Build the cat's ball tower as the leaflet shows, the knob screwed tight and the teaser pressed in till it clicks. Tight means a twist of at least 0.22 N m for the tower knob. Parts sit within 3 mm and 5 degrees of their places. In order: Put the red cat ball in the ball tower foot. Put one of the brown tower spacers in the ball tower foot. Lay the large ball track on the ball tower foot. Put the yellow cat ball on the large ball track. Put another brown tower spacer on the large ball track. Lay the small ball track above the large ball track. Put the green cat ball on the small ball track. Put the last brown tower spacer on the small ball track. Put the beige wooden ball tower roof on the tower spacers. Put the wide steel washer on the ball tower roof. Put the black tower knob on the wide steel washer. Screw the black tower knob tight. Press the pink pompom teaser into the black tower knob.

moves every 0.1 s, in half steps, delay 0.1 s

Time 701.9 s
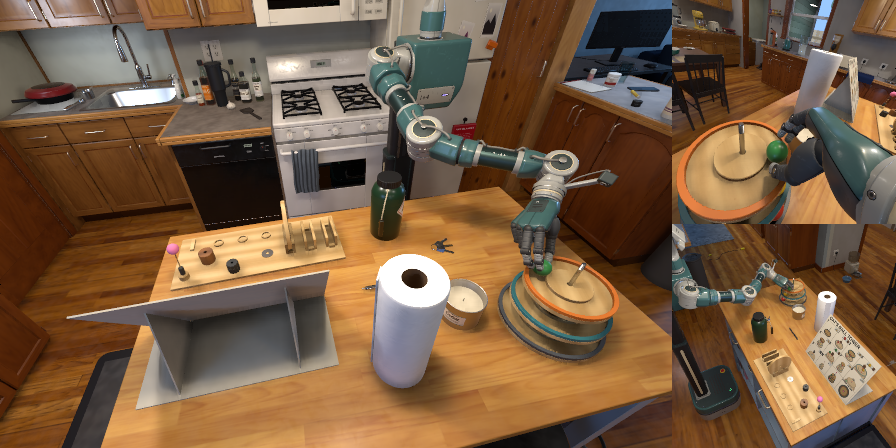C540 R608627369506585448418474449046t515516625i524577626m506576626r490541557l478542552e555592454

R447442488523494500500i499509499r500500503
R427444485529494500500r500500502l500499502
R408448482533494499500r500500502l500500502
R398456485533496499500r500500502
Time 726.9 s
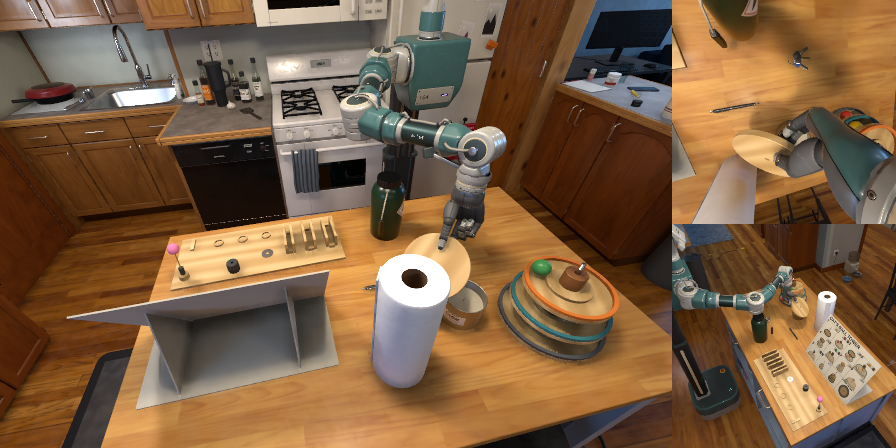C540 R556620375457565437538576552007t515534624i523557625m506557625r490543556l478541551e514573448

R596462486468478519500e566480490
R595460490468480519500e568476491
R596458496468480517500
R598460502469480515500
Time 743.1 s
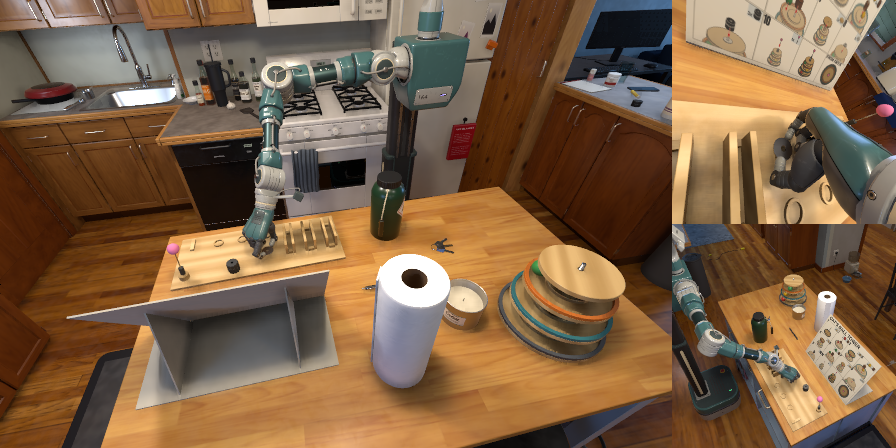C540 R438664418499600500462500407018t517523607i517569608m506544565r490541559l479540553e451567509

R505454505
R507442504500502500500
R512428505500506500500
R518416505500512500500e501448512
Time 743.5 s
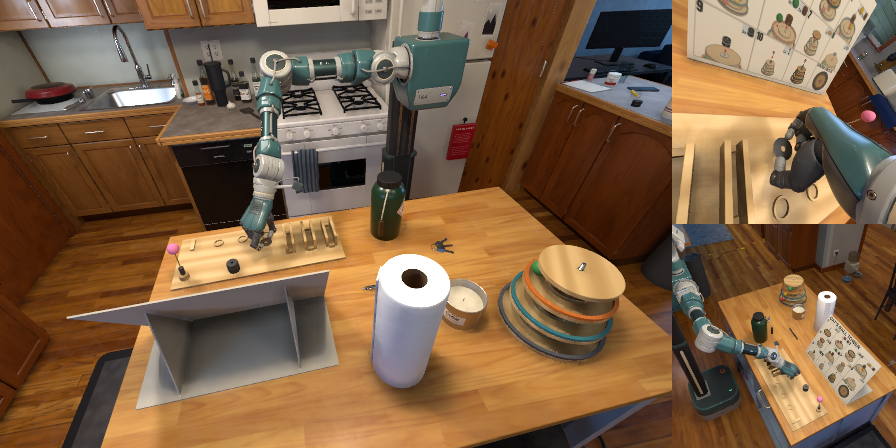C540 R439652418499600500460499408019t517523607i517569608m506545564r490541558l478541552e451557510

R524404506500520500500e502448516
R531398506500526500500
R533396507500532500500
R535398507502534499500
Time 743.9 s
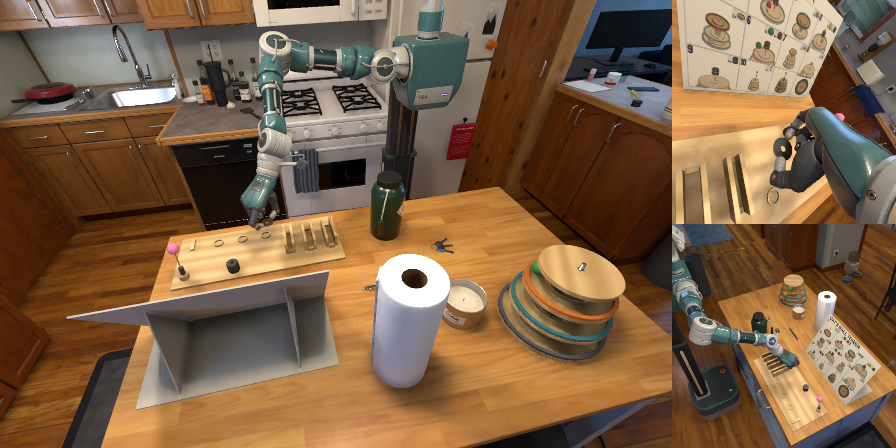C540 R443635419499600500447499415019t517523607i517569608m506545564r490541558l478541552e451548513

R535400507502532499500
R533404505502530499500
R529418506500526500500
R522434506500522500500
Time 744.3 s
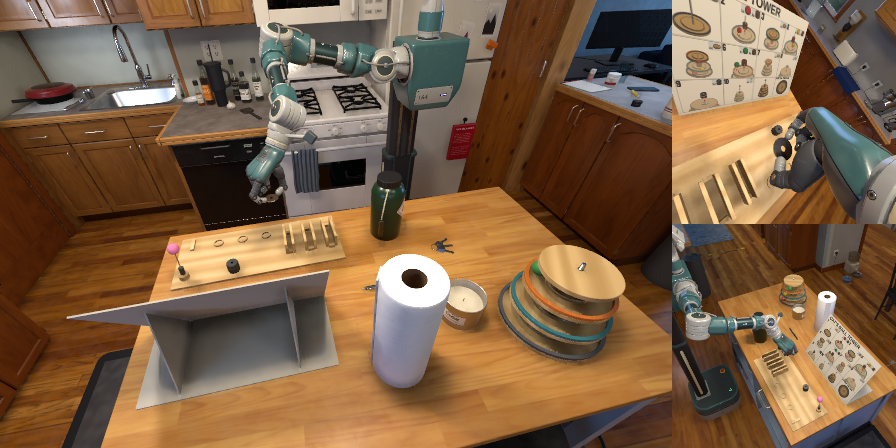C540 R450615420499600500429499429019t517523607i517569608m506545564r490541558l478541552e452541516

R514462504
R507486502502504499500
Rt499503499r499501500
Rt499501499i501496498m500500501l500500501
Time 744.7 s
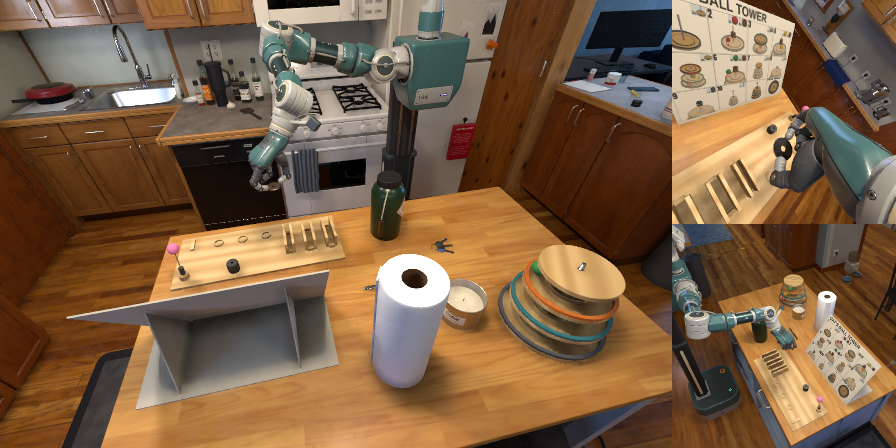C540 R452608420499600501424500435019t517523607i517569608m506545564r490541558l478541552e453540516

Rm500499502r500500501
Rm500499503r500500502l501499502
Rt499502499 B500500503
B499501511
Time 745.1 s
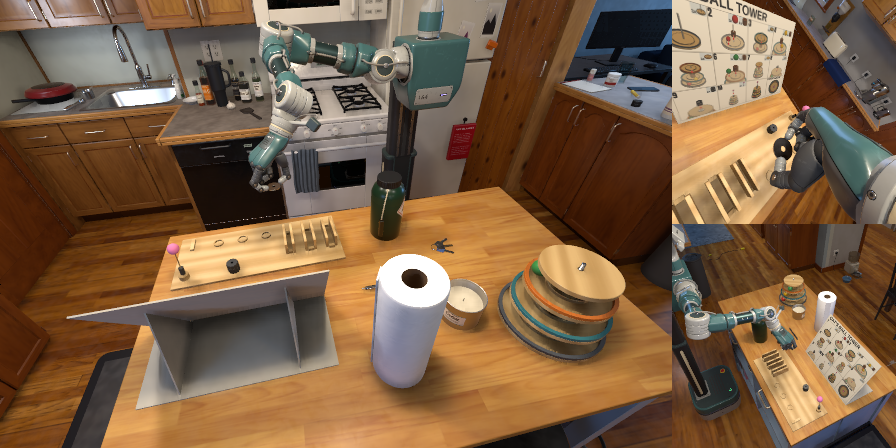C540 R452609420499600501424500435018t517523607i517569608m506544567r490542559l479541554e453540516

B497501523
B495501536
B493502547
B492502557
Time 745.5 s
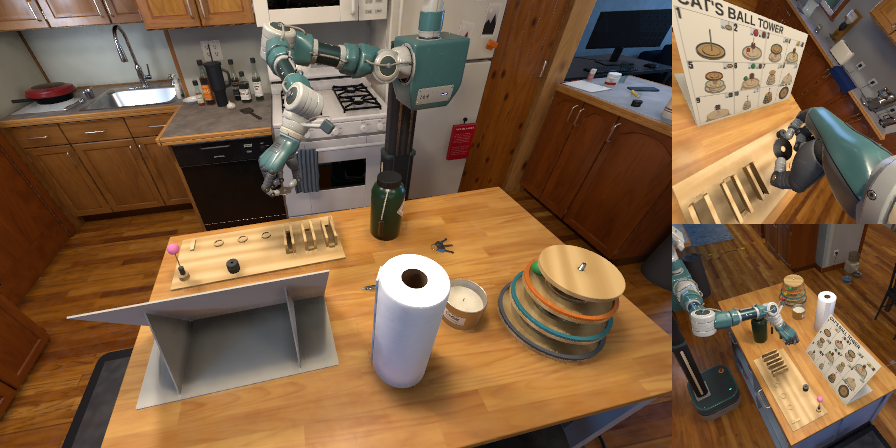C540 R465609412499600501431500428018t516523607i517569608m506544567r490542560l479540554e457540507

B491503566
B490502573
B489503578
B489502581
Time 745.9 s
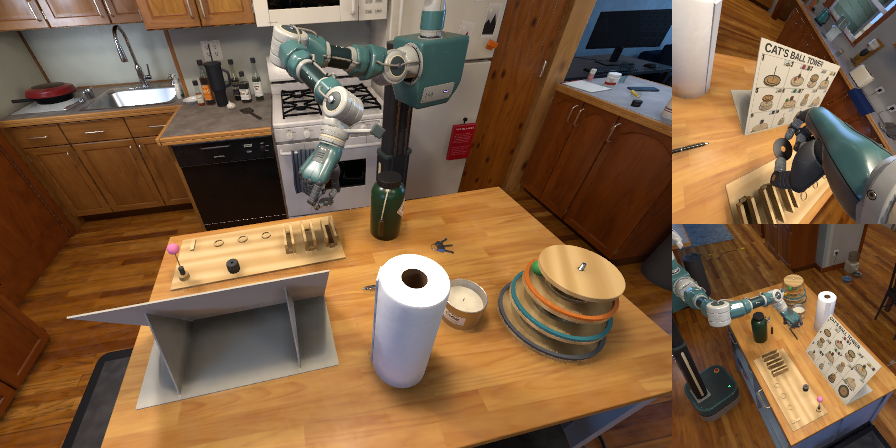C540 R495609397499600501446500416018t516523607i517569608m506544567r490542560l479540554e468540490

B489503583
B489503582
B489503579
B490502574
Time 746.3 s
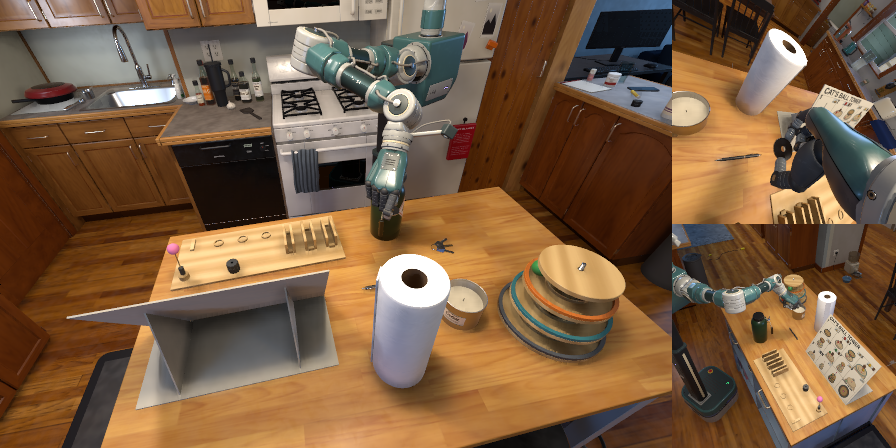C540 R529609389499600500465500406018t516523607i517569608m506544567r490542560l479540554e482540476

B491502568
B492502560
B493502551
B494502540
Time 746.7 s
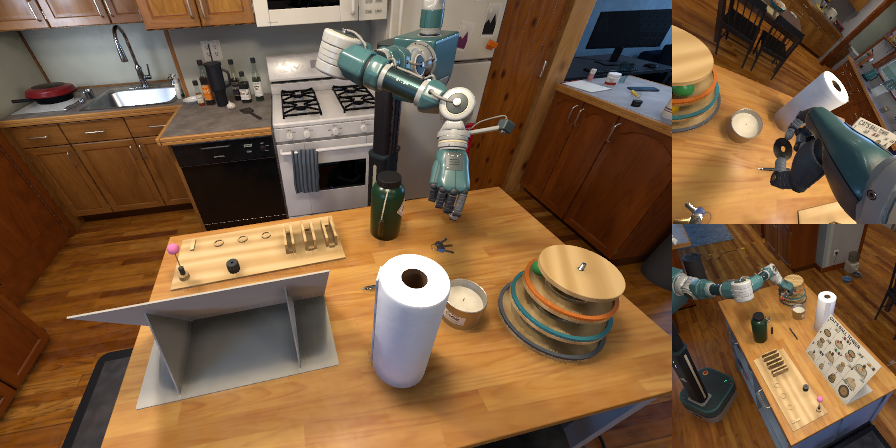C540 R560609388499600500483500401018t516523607i517569608m506544567r490542560l479540554e499540464

B496501528
B498500515
hold
hold
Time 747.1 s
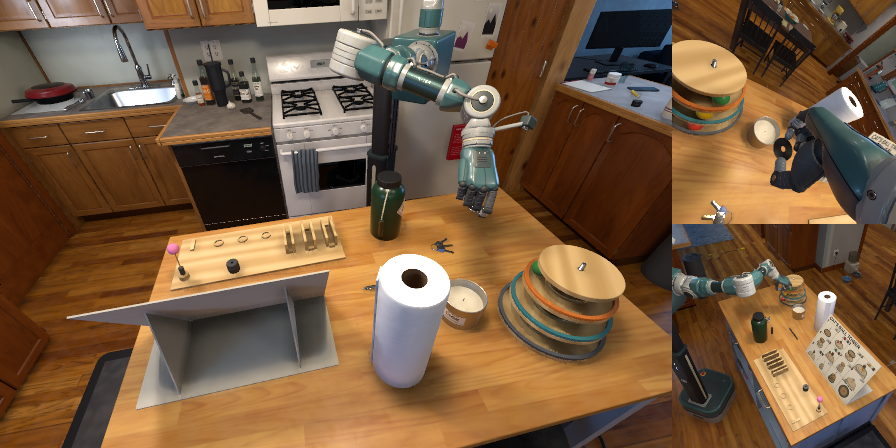C540 R572609390499600500490500400018t516523607i517569608m506544567r490542560l479540554e507540460

hold
hold
hold
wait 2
R520498488
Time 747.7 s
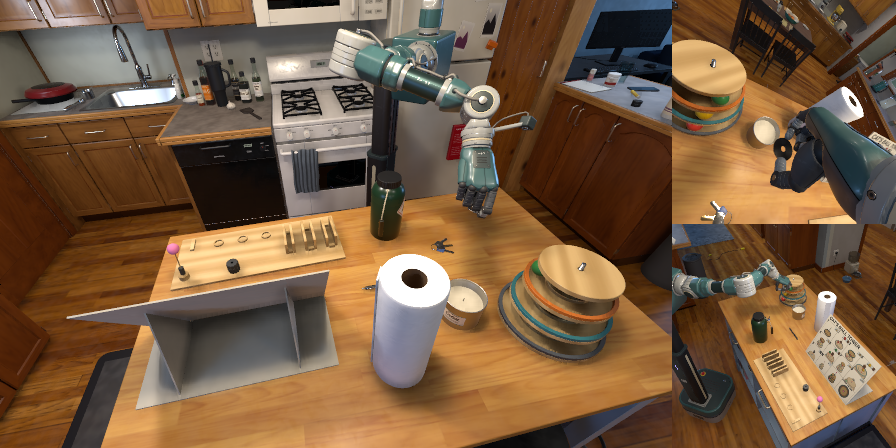C540 R572609390499600500490500401018t516523607i517569608m506544567r490542560l479540554e507540460

R541500474
R545502469
R534502472498502501500e530668467
R526500476
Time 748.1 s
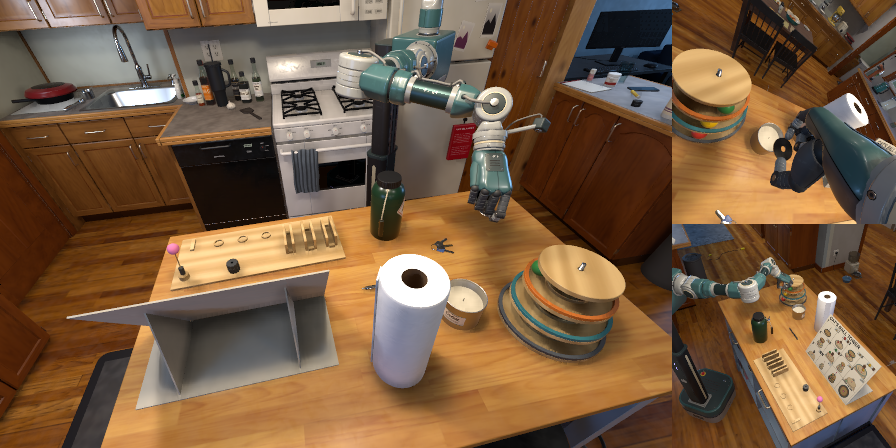C540 R578609385499600500490500400018t516523607i517569608m506544567r490542560l479540554e510554454

R532500481498502499500e561636481
R542500474498502501500t500503498i500496499e582604481
R563504459500504500500i500495499m500500499e608582476
R580506444t500504498r500500499l500501499e625556473
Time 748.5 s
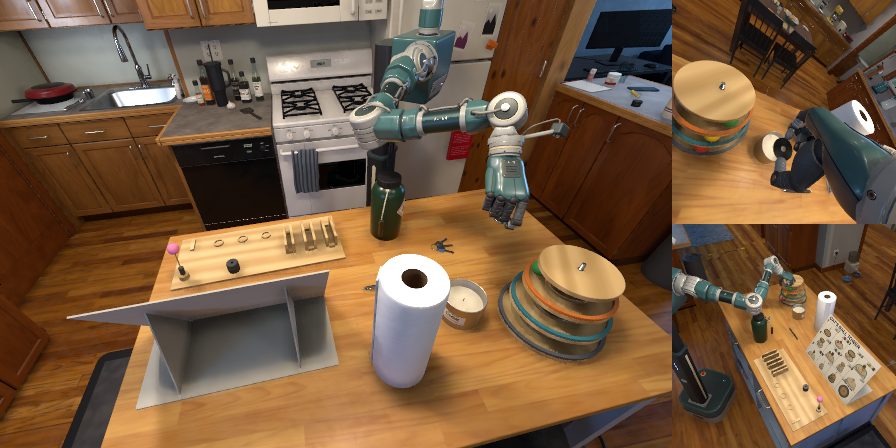C540 R587610379499600501489500401018t516523607i517569608m506544567r490542560l479540554e527587449

R587506440498502501500m500501498r500500498
R584506443498502501500i501494498l500501498
R577508447t500503499m500501498
R568512454
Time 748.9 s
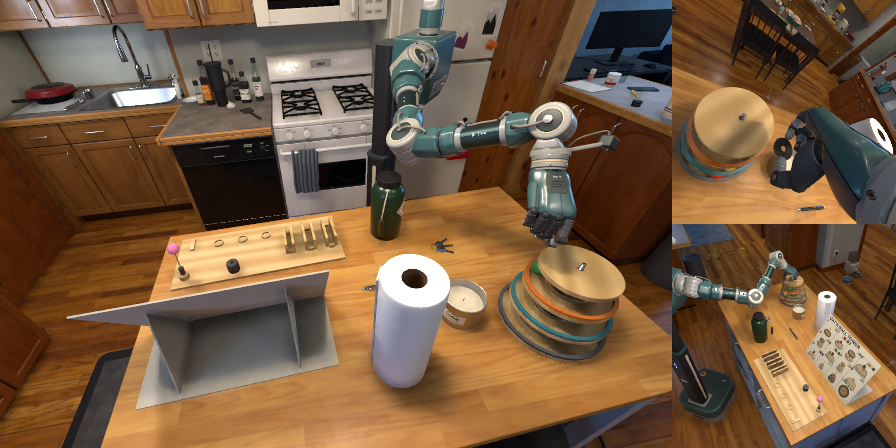C540 R603611368499600502487501401018t517524607i517569609m506545566r490542558l478541553e547590445

R558518461
R545520469
R533520478498502499500
R519514486
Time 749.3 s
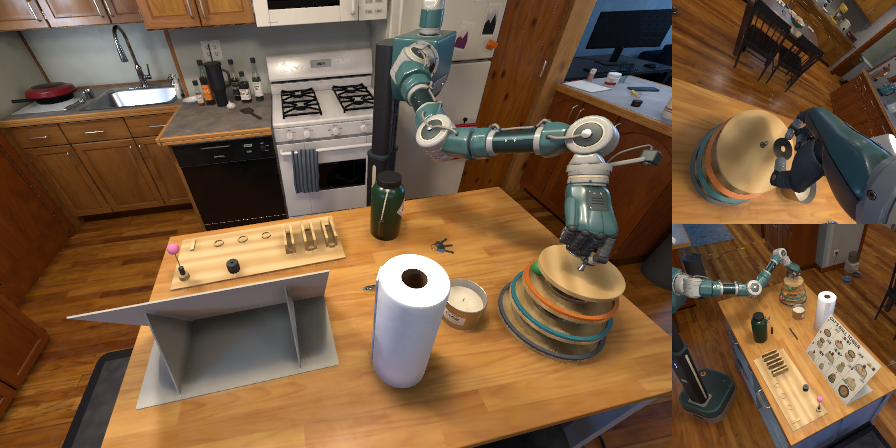C540 R615614359498600501487501401019t517523607i517569608m506545564r490542558l478541552e565588445

Ri501495498
Rt500501499i501496498m500499501l500500501
R497498505m500499502r500500501l500499501
R499498504498500501500m500499503r500500502l500499502
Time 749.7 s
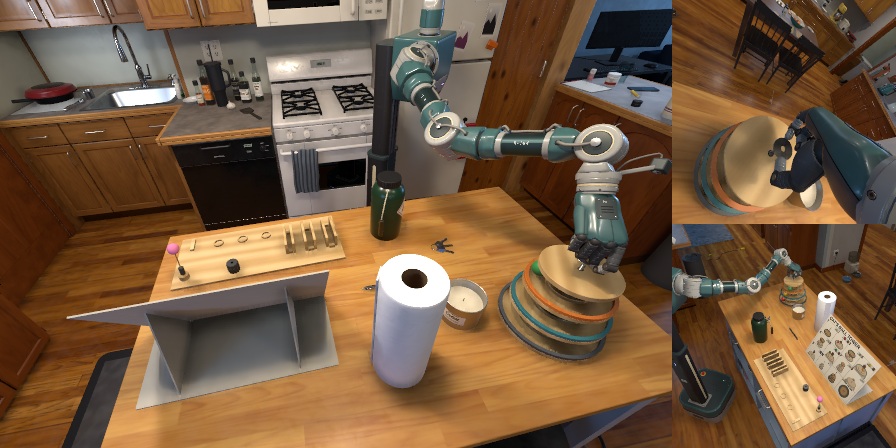C540 R618616357499600501487501401019t517523607i517569608m506545565r490542558l478541552e568587445

Rt499502499
hold
R502502506
R505508509498500499500
